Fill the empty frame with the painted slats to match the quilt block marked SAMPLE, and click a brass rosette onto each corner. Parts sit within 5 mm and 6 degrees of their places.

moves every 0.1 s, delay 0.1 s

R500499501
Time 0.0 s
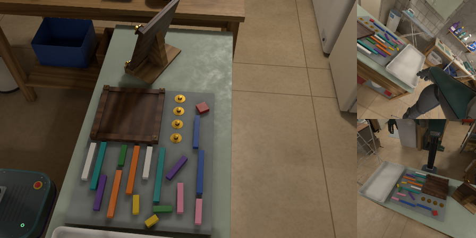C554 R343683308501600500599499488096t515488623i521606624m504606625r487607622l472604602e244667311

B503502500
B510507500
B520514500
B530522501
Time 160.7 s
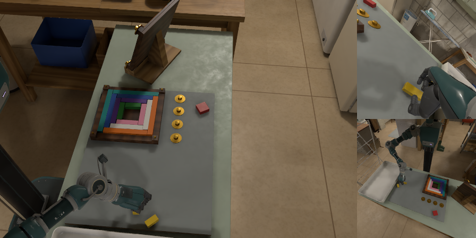C554 R463778364502600500600498505018t518524606i517569608m506544574r490540566l478539560e382710304

hold
R500499502
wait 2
R499500501
hold
R499503501t500505500i501494500
R499508501500500501500
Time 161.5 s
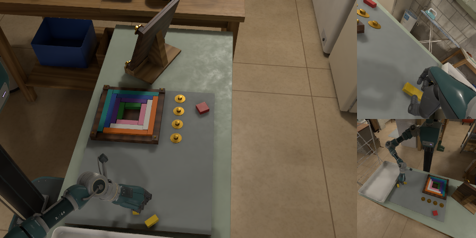C554 R463778364502600500600498505018t518524606i517569608m506544574r490540566l478539560e383711304

R499509501
R499506501t500502500i500494500
Rt500502500i500494500
Rt500502500i500494500
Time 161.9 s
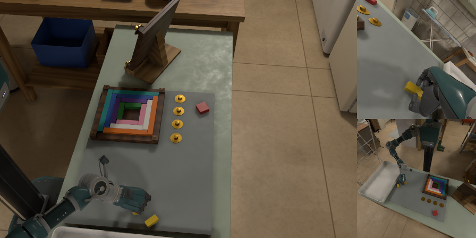C554 R463781364501600500600499505009t518529607i518562608m506544574r490540566l478539560e383712305

Rt500500499i501498498
Rt500503498i501495497m500500498r500500498l501500498
Rt501507496i502493495m500500497r500500497
Rt500508497i501492496l501500497
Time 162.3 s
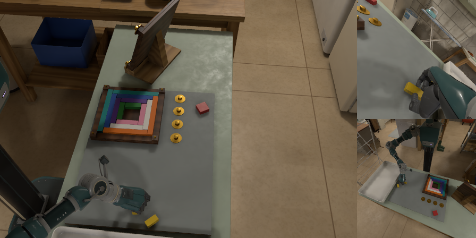C554 R463781364501600500600499505008t518529607i518561608m506544573r490540565l479539559e383712305

Ri501491495m500500497r500500497
Rm500500497r500500497l500500498
Rm500500497r500500497l500500498
R500498500m501500497r500500497l500500498
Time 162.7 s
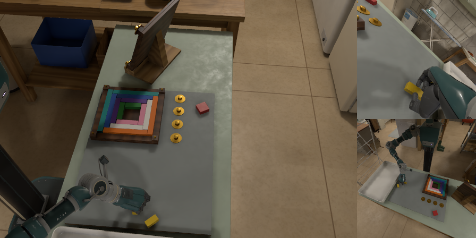C554 R463781364501600500600499505008t518530607i518562608m506544569r490540561l479540556e383712305

R500487500
R500475503m500500497r500501497l500501498
R498469514499501500500e508489500
R497472528498501500500m500500497l500501498
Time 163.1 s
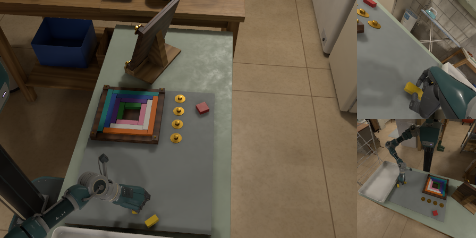C554 R463774365501600500600499504008t518530607i518561608m506544566r491540558l479540553e384709304

R496478543498502500500
R496485551498502500500m500501498r499501499l500501498
R495492556498502500500e533513533
R495497556498502500500e533513537
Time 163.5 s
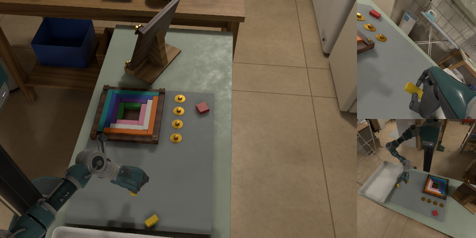C554 R462767382501600497600499502008t518530607i518561608m506544563r490541557l478541551e395712314

R495500556498502500500m500501500r500502499e531514541
R496500555497502500500e529514545
R495500555497503500500e527513548
R495499556e524511550
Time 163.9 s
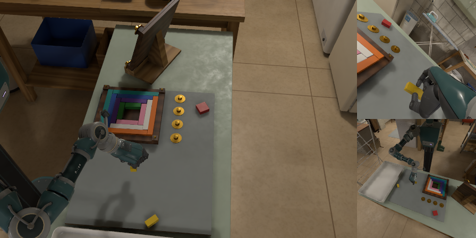C554 R461767404500600494600500499009t518530607i518561608m506545563r490543556l478542551e407718332

R495500556498502499500e521509552
R495500556498502499500e519507554
R495500556498502500500
R495499555498502500500
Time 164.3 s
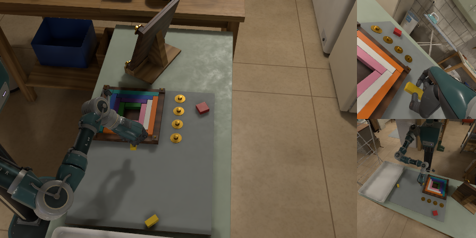C554 R459767426501600491600499496009t518530607i518561608m506545563r490543556l478542551e415721353

R495500555498502500500
R495501555498502500500e505499558
R496503551498502500500e502497554
R497505544498502499500e499497548
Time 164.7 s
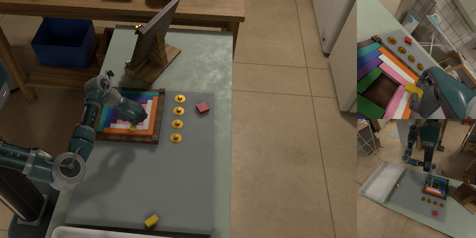C554 R458767448499599488600500493009t518530607i518561608m506545563r490543556l478542551e417721376

R497507533498502499500
R497506523
R498503511500501500500
R499501504t500507495i501491496
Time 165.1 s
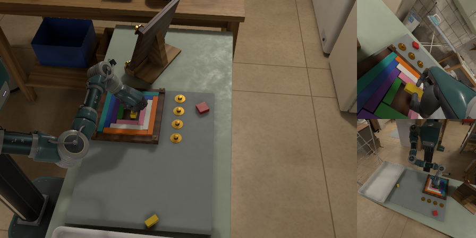C554 R457770460500599486600499490009t518530607i518561608m506545563r490543556l478542551e416721388

hold
hold
hold
hold
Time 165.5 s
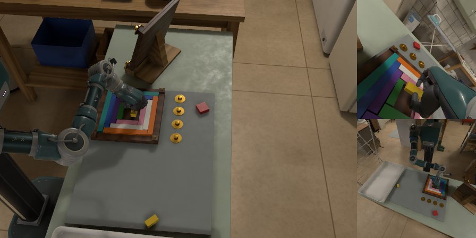C554 R457770461500599486599499490008t518530607i518562609m506545563r490543556l478542551e416721388

hold
R499500498
hold
hold
hold
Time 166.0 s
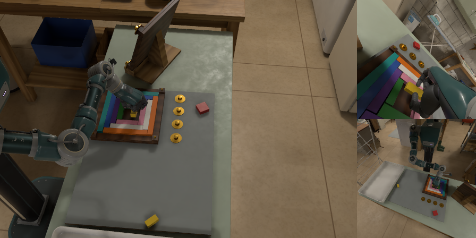C554 R457770460500599486600499490008t518530607i518562609m506545563r490543556l478542551e416721387

R498506500504498500500
R498511500507496499500
R499510500506497499500
R500505502504499499500
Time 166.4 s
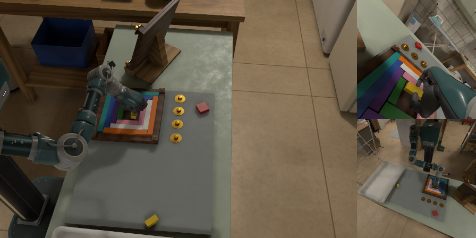C554 R457773461501600493600499494008t518530607i518562609m506545563r490543556l478542551e415724384

R500507501509500499500
R501511498514500499500
R503509496511500499500
R504504497505500500500
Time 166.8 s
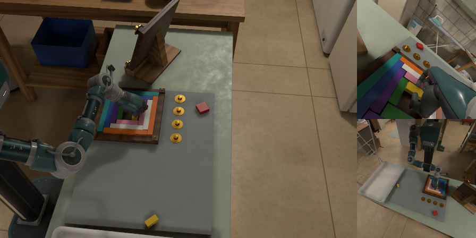C554 R458777461502600506600499493008t518530607i518562609m506545563r490543556l478542551e413728378

hold
hold
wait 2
Rt500503498i501495497
Rt500501500i500499500
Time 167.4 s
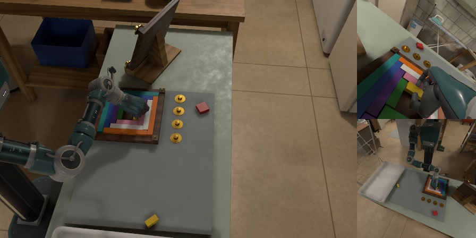C554 R459777460502600507600499493008t518530607i518562609m506545563r490543556l478542551e413728377

Rt500499500i500501500
R499500500t500498500i500502500
Rt500497500i500503500
Rt499496500i499505499m500499504r500498504l500499503
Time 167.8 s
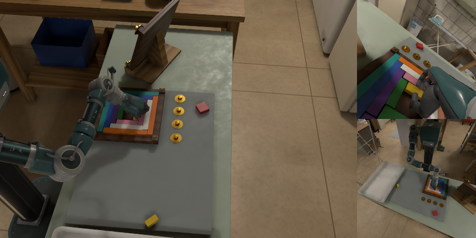C554 R459777460502600507600499493010t518529607i518563609m506545563r490543556l478542551e413728377

Rt500498500i499505500m500499505
Rl500499503
R499500501i500501500m500499505r500499504l501499504
Rr500500502l501499503
